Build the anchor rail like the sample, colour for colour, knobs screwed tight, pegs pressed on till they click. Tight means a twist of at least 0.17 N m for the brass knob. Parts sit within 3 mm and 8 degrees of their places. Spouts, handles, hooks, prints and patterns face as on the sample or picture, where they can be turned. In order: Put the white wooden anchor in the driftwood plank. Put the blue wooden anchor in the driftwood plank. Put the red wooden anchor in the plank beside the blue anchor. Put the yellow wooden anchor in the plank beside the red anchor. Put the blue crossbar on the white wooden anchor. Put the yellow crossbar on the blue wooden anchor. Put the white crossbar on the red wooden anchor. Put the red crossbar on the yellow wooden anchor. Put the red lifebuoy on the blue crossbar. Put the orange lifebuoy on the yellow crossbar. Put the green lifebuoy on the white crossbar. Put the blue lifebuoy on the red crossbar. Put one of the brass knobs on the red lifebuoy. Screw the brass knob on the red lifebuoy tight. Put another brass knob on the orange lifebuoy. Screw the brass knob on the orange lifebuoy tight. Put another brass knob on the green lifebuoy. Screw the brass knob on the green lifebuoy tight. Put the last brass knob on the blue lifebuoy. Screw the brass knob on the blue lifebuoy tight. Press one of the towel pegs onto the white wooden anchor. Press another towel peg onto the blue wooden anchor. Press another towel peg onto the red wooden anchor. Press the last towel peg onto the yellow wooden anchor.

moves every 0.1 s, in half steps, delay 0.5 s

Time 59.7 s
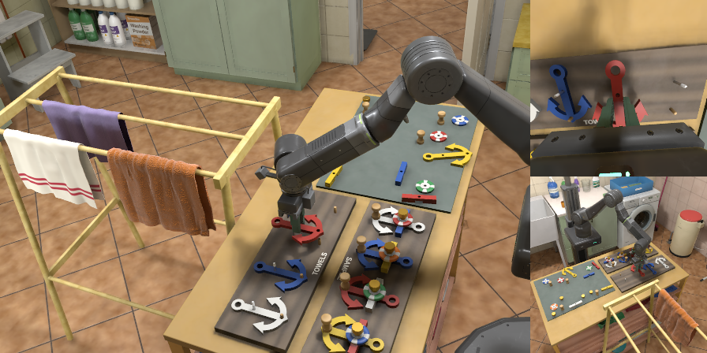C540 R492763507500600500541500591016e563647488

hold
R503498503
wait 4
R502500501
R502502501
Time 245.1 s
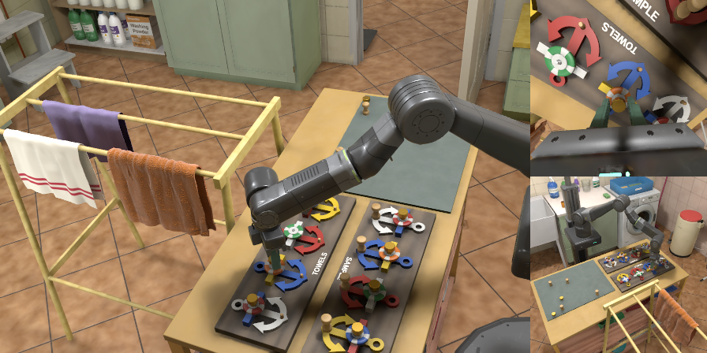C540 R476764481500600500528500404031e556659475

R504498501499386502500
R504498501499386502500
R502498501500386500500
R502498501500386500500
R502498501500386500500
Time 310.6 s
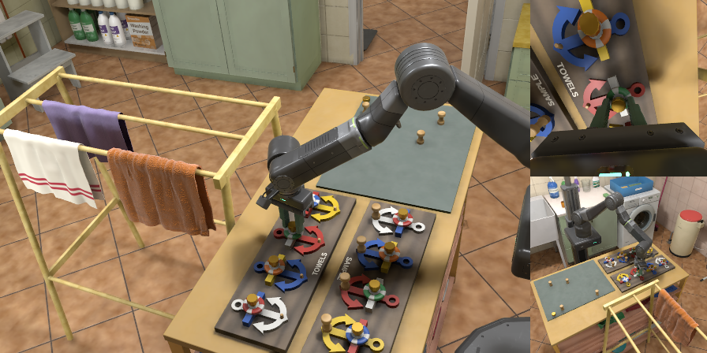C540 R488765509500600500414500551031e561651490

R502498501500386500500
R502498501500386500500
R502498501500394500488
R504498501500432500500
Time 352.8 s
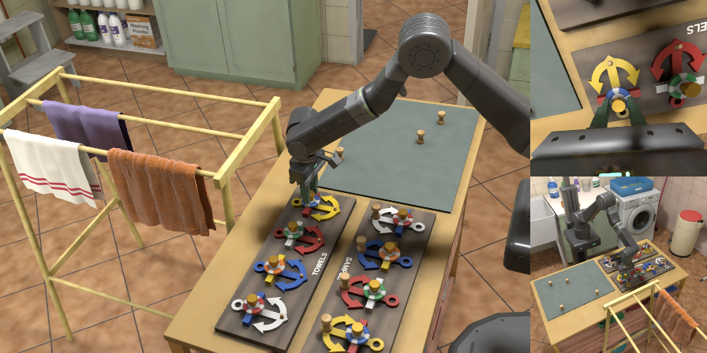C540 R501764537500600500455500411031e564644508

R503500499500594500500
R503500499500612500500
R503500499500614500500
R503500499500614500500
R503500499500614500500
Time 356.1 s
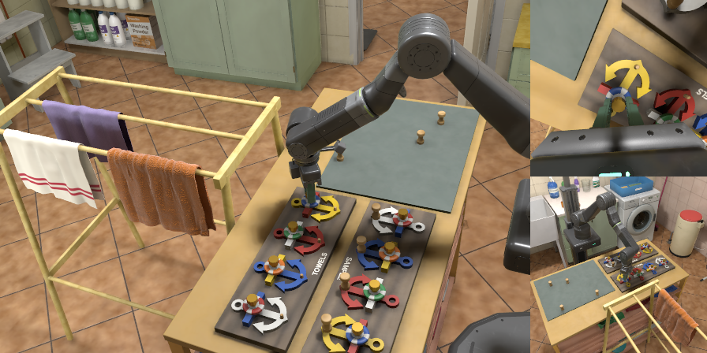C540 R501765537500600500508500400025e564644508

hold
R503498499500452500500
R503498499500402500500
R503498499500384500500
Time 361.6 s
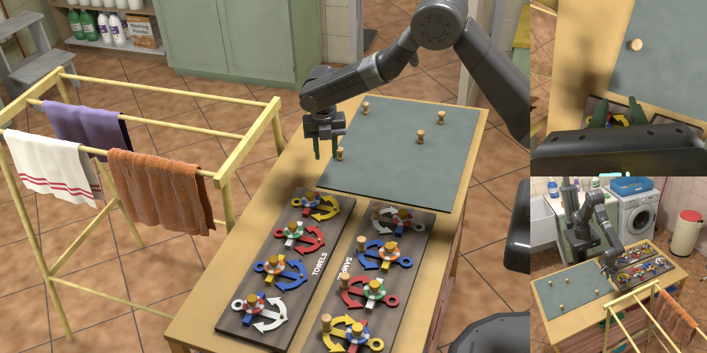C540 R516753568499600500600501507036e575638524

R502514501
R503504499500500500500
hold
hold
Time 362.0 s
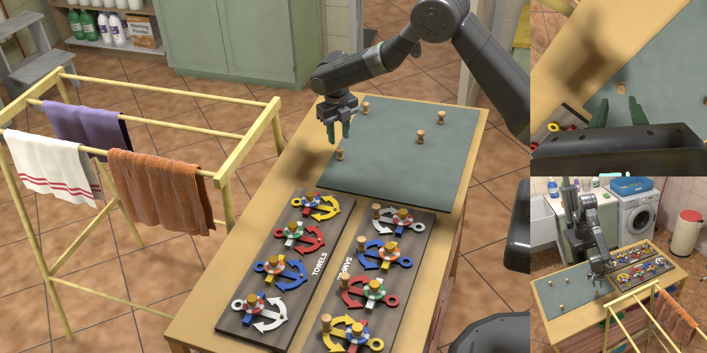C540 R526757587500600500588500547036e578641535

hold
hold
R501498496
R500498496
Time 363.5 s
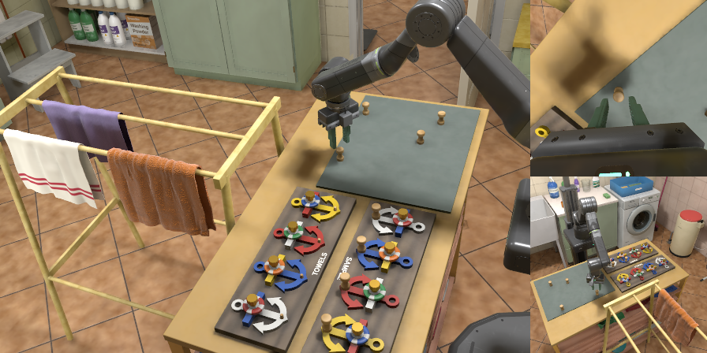C540 R526762589500600500586500551036e576645537

R503510499
R501502498
hold
R501498498502500501476
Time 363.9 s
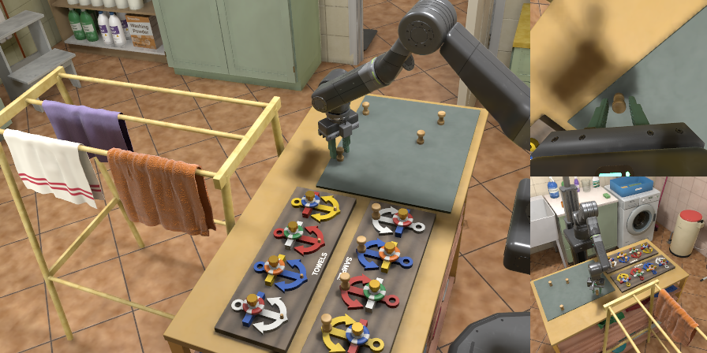C540 R525772589500600500586500551036e572650539

hold
hold
hold
hold
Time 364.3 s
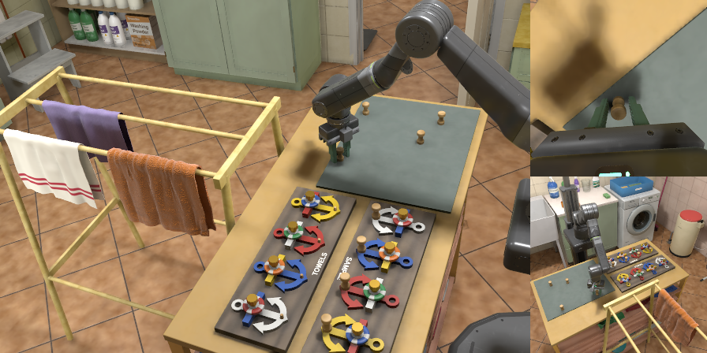C540 R526775589500600500586500551036e571652540

hold
R501482498
R501462496
R498436489
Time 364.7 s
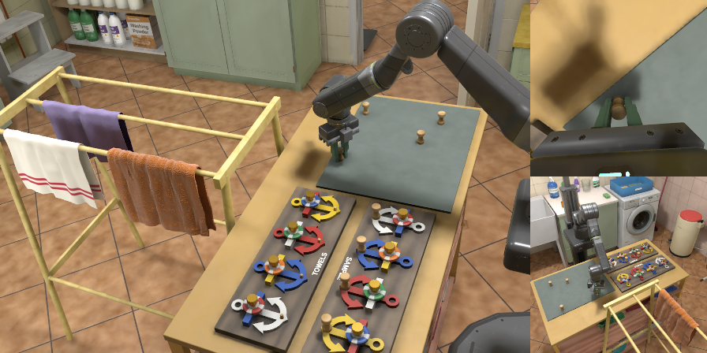C540 R526775589500600500586500551022e571652540

R493418474
R485420445
R477436416
R469462391
R466484379
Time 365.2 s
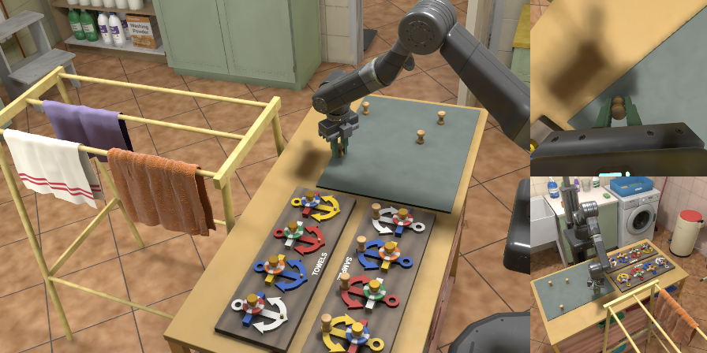C540 R526770588500600501586500551021e573649539

R463496376
R463498376
R463498376
R465498377
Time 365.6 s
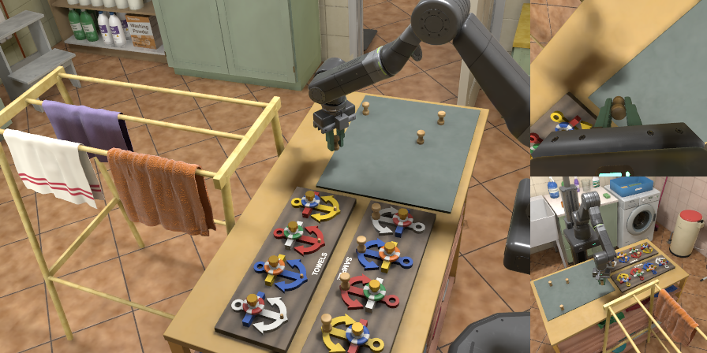C540 R521755575500600501586500551021e576639529

R465498377
R465500377
R465500377
R463498376
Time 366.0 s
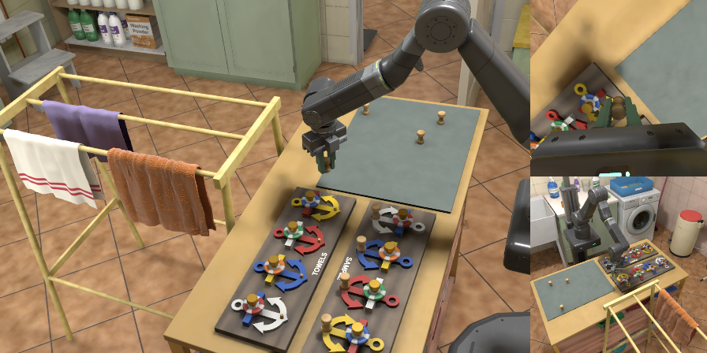C540 R512754548500600501586499551021e574635515

R463498376
R465500377
R464500378
R464498378
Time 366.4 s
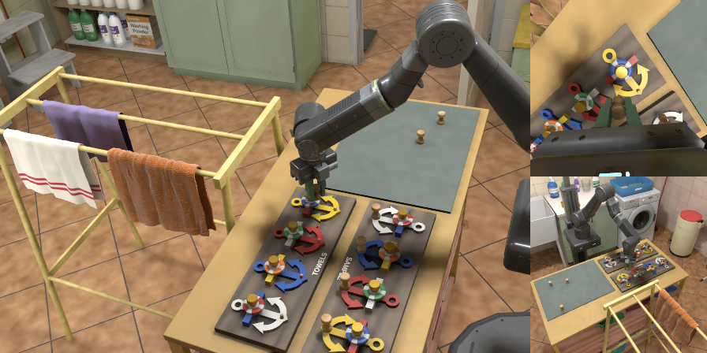C540 R504754522500600501586499551021e571635500

R465498377
R466498377
R466500379
R465506381
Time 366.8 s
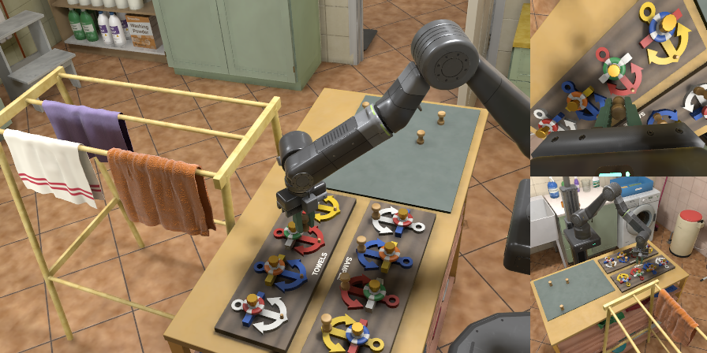C540 R495754495500600501586499551021e568638486

R470522396
R475538415
R485546449
R495544479
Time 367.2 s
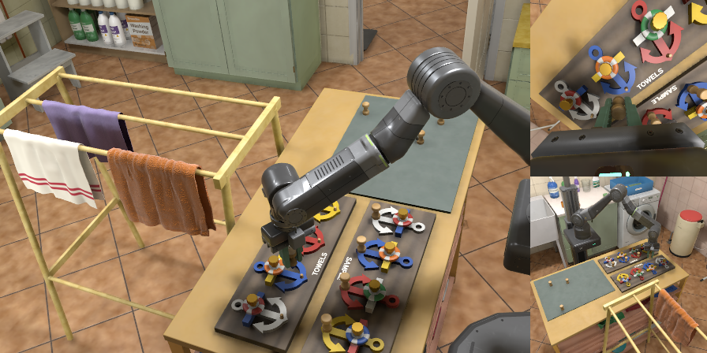C540 R486754468500600501586499551021e565644472

R501530496
R504516501
hold
hold
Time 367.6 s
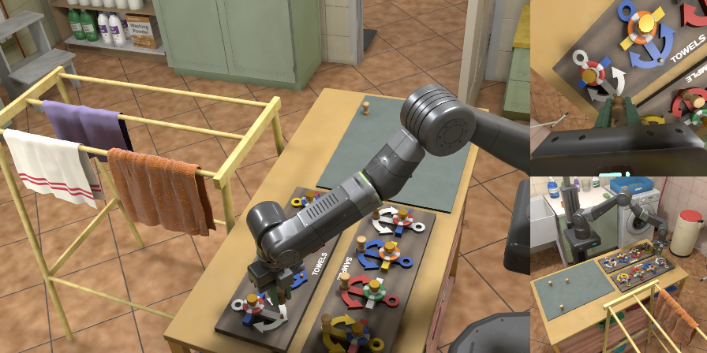C540 R479760447500600501586499551021e560655460

hold
hold
hold
R503498503
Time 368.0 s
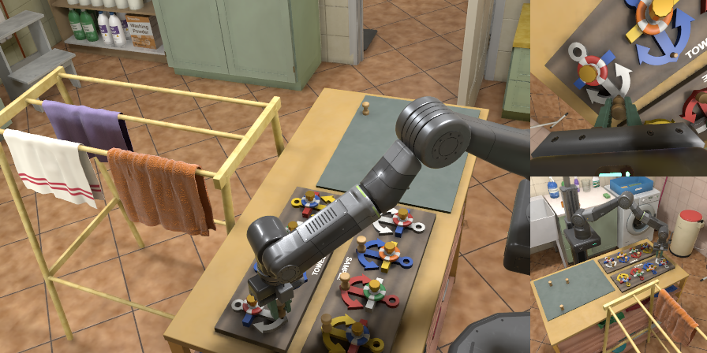C540 R479766446500600501586500551021e558660458

R502498505
hold
hold
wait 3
R502502501
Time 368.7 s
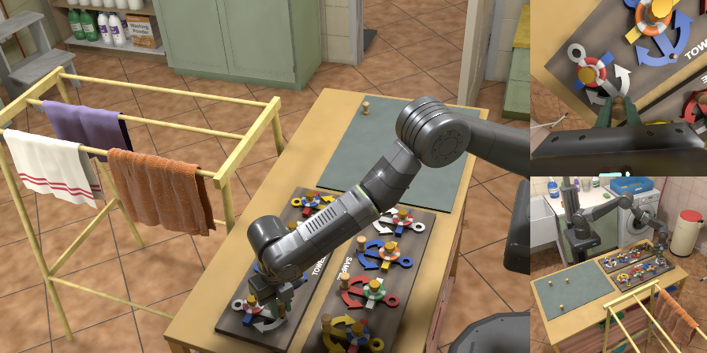C540 R479766446500600501586500551021e558660458

R502506501
R502508501
R504508501
R504508501
R504512501
R502514501
R504514501
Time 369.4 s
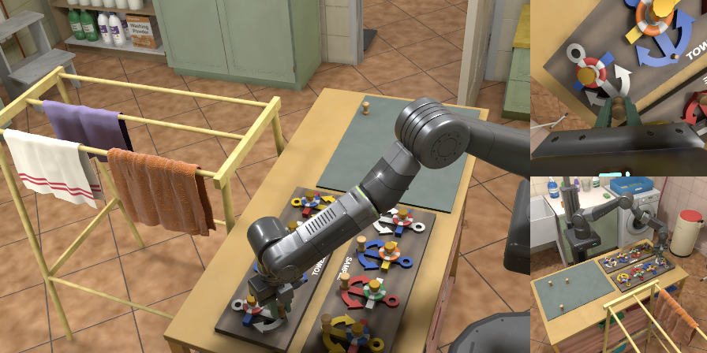C540 R479768446500600501586500551021e558660458

R504518501
R504520501
R504524501
R504520501
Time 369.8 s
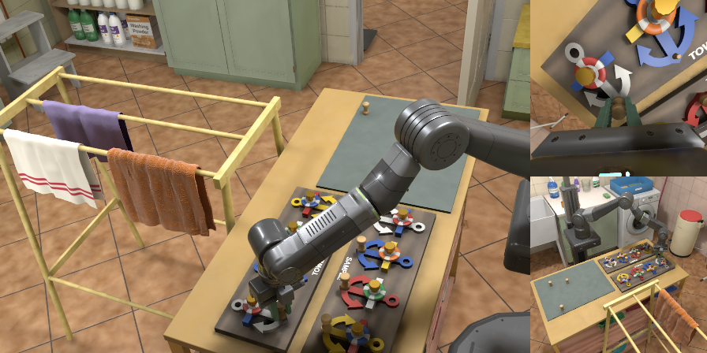C540 R479769446500600500586500551021e557661458

R504522501
hold
hold
hold
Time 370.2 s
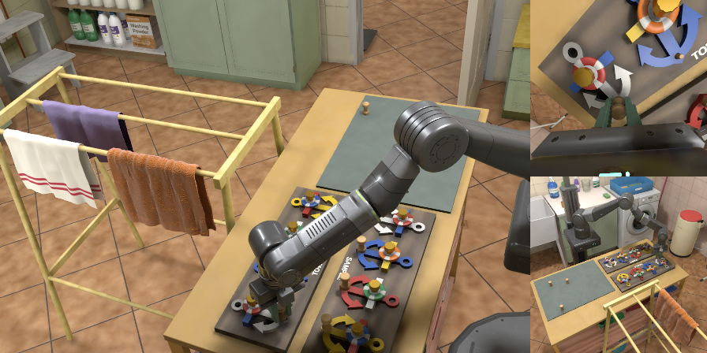C540 R479770446500600500586500551021e557662458

R504510501
R504504501
R504498501
R504494501
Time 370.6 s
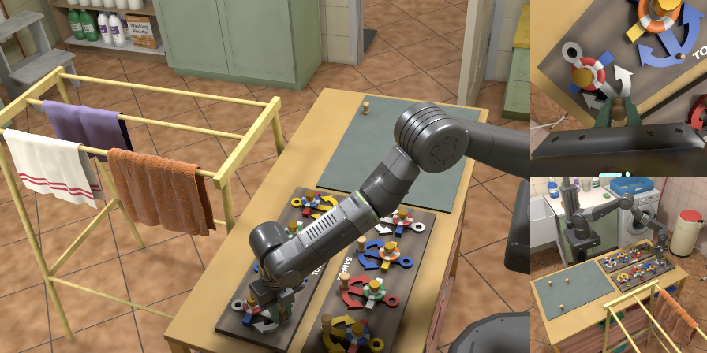C540 R479771446499600501586500551021e557663457

hold
hold
R504496501
R504498501498500499510
R502500501498500499509
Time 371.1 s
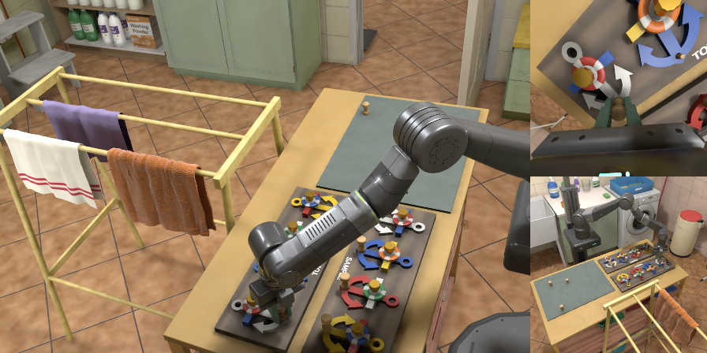C540 R479771446500600501586500551021e557662457

hold
hold
R504494501
R504480501
R502462501
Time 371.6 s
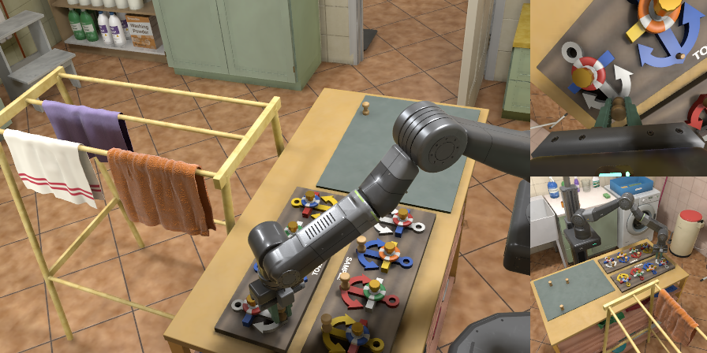C540 R479771446500600500586500551022e557662458

R502438501
R504422501
R511426511
R520444527500498500505
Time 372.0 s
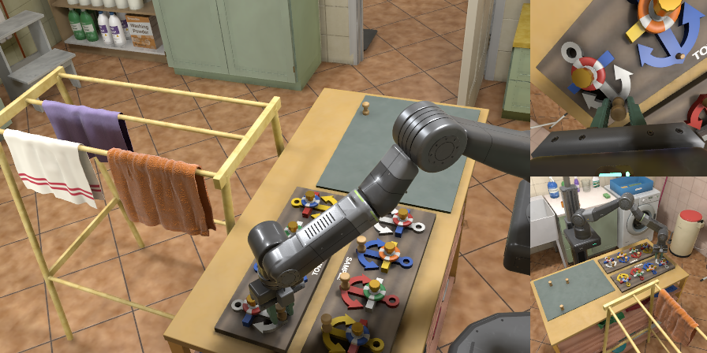C540 R479770446500600500586500551030e557662458

R538464556500496500500
R556480582500494500500
R570490602500494500500
R575496609500494500500
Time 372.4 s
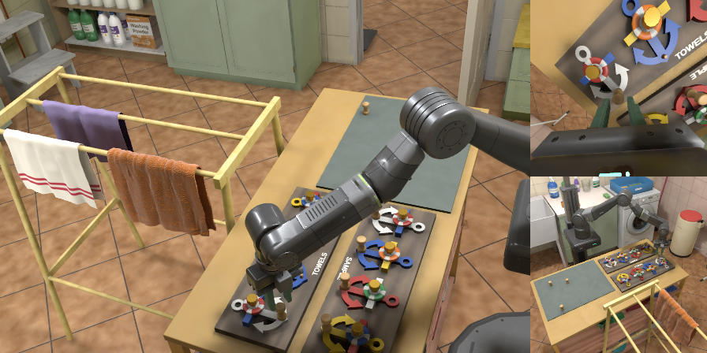C540 R479757446500600500586500551030e560656459

R577500610500492500500
R577500610502492501500
R577500612503494499500
R577500612501494498500
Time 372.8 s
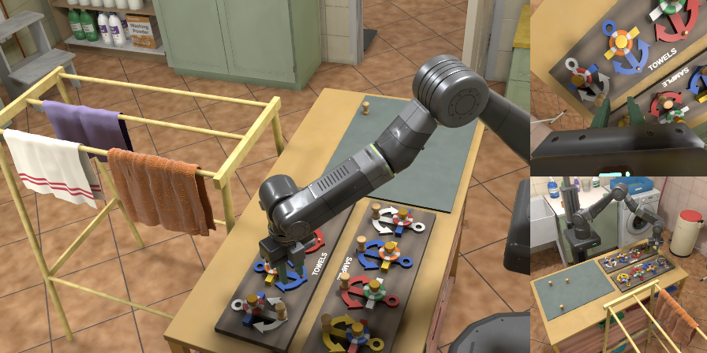C540 R489750460500600500584500554035e566644466

R577502612500492500500
R577502610500492500500
R577500610501494498500
R575500611503494499500
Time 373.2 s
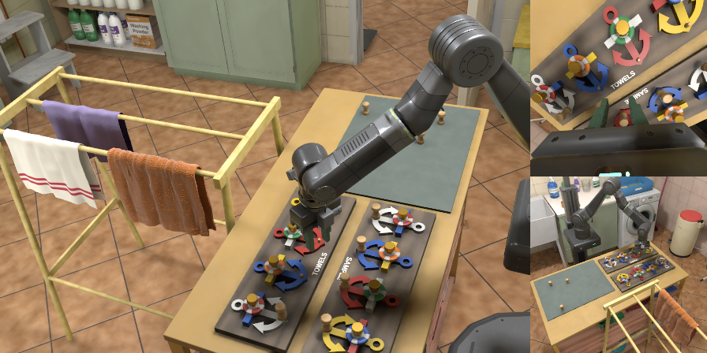C540 R505751483499600500581501558035e575632478

R575500611502492501500
R577500610500492500500
R577500610501494498500
R575502611503494499500
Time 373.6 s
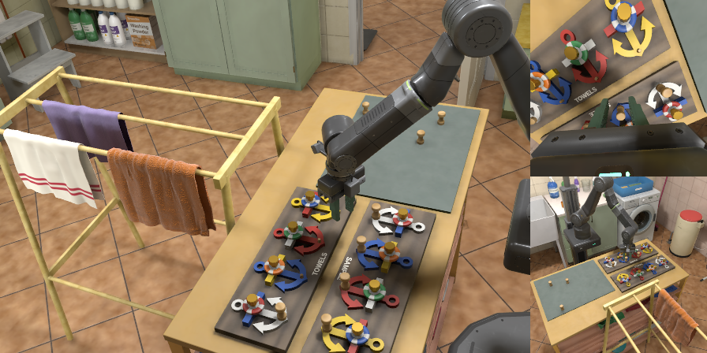C540 R522751507500600499578501563035e582625490

R575502611502494501500
R577500610500492500500
R575500611501492498500
R575502611503494499500
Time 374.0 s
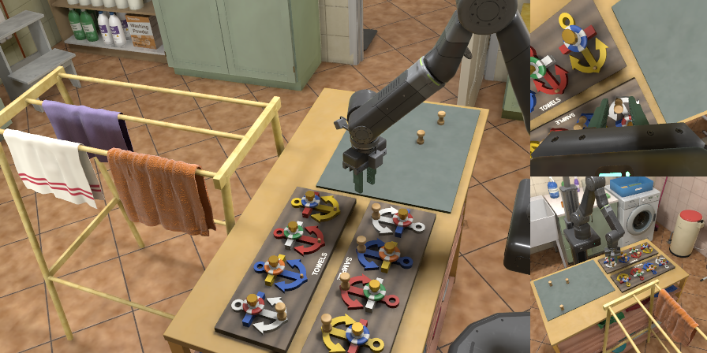C540 R538751531500600499575501567035e589621502

R575502611503494499500
R575502609502492501500
R575502611500492500500
R573502610501494498500
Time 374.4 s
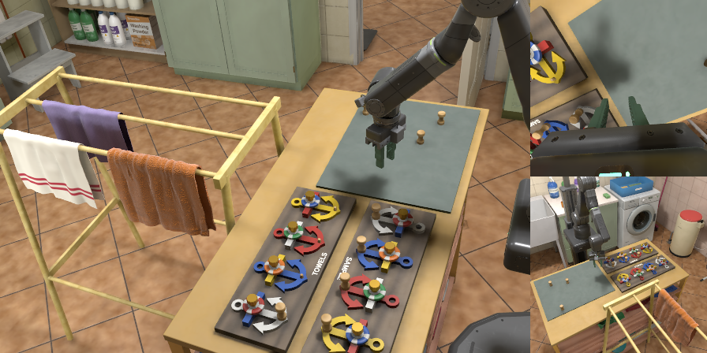C540 R555752554500600499571501571035e595619515

R570508602503494499500
R560516588503494499500
R541526559
R521530530
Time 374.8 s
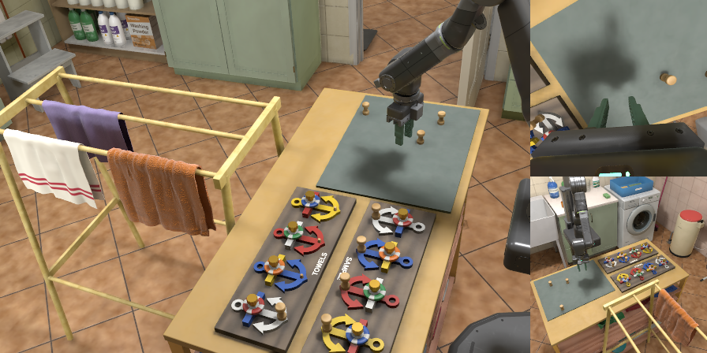C540 R571753578499600499567501574035e601620528

R507524509
R502512501
R501504498
hold
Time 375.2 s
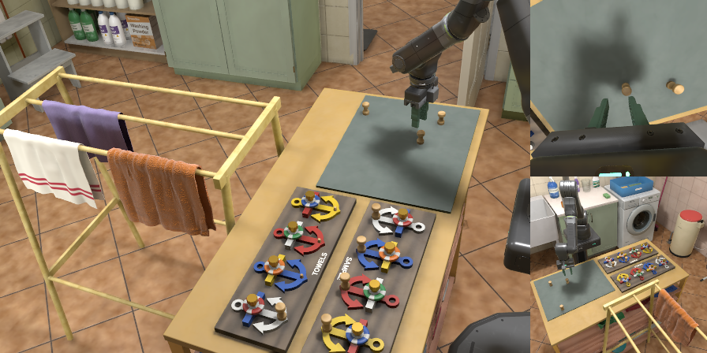C540 R586755598500600500564500577035e607625542

hold
hold
hold
R500498496
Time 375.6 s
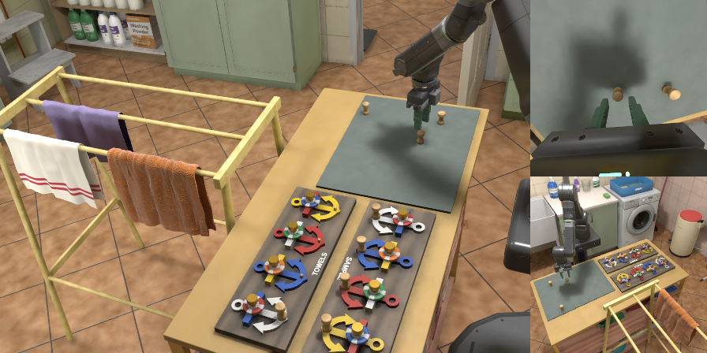C540 R587760601500600500564500577035e606628547

R498498493
R500498494
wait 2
R501510498
R501522498
R501534498
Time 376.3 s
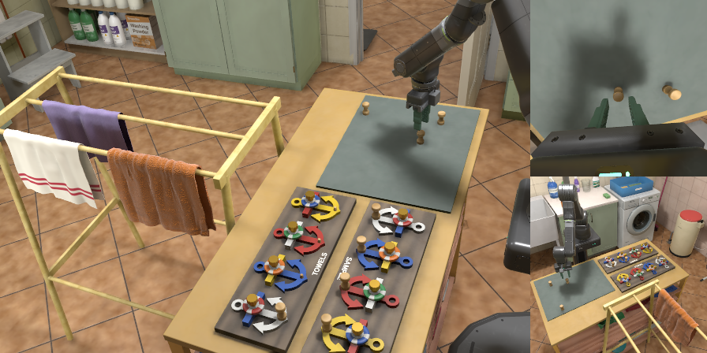C540 R587760601500600500564500577035e606628547

R501542496
R501544496
R501540496
R501530498
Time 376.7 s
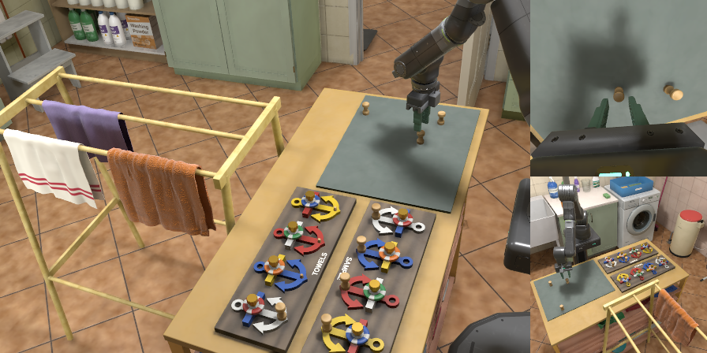C540 R587762600500600500564500577035e606629547

R501522498
R501510498
hold
hold
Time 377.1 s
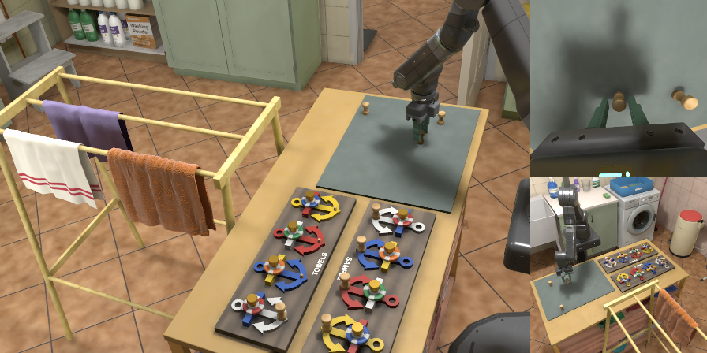C540 R587771600500600500564500577035e602634552

R501498498500498500476
hold
hold
hold
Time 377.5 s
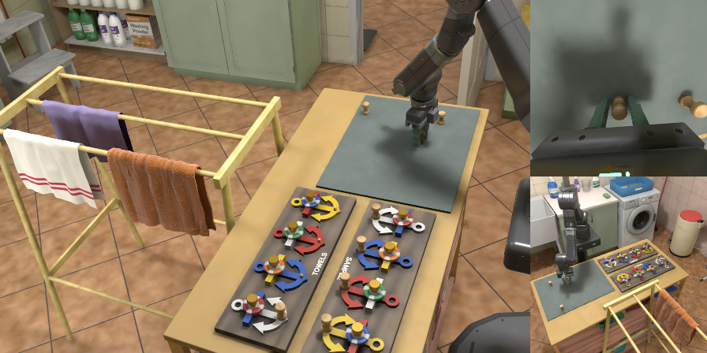C540 R587775600500600500564500577035e600637554

hold
hold
hold
hold
hold
